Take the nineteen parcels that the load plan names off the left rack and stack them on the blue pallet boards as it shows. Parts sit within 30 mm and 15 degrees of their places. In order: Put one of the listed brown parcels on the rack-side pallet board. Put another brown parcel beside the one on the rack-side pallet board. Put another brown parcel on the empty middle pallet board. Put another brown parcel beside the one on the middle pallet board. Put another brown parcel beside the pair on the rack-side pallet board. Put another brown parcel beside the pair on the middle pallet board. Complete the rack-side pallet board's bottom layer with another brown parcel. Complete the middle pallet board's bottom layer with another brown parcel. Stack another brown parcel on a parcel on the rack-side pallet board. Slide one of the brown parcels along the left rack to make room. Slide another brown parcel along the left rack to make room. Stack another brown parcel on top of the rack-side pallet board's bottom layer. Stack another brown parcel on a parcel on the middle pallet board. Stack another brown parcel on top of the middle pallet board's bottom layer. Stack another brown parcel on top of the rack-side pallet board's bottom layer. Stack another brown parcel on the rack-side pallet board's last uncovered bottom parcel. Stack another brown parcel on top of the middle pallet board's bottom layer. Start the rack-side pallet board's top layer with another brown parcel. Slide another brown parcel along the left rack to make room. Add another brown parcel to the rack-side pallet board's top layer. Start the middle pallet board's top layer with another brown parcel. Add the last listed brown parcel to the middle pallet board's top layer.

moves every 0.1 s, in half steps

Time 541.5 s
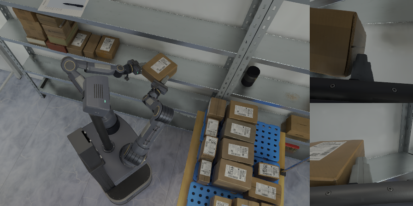C561 R533854496557496582582499443000e521801396 L494854523577534555440506580000e379802478

B505497492
B506496490
B507495488
B507494486
B508494486
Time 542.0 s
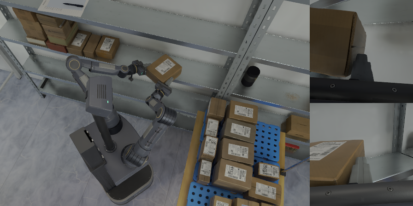C561 R541854492560496580580499440000e525801393 L503854520579534552443506582000e386802480

B509494485
B509494485
B508494485
B508494486
B508494487
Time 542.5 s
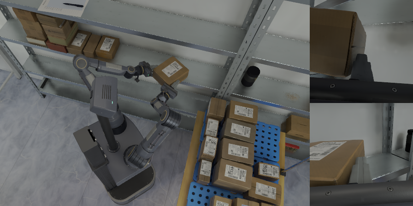C561 R551854487564496577577499436000e530801388 L516854517581534547448506585000e396802483

B507495488
B505496490
B504497493
B503498495
hold
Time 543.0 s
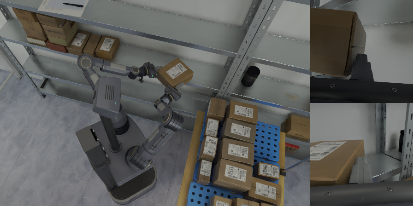C561 R558854483567496575575499433000e533801385 L523854514583534545450506587000e402802484

B501499498
B501499498
B503498495
B504497492
B506496490
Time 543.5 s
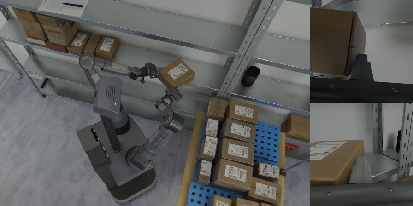C561 R560854482568496573574499432000e534801384 L526854513583534544452506587000e405802485

B507495489
B507494487
B508494485
B508494485
B509494485
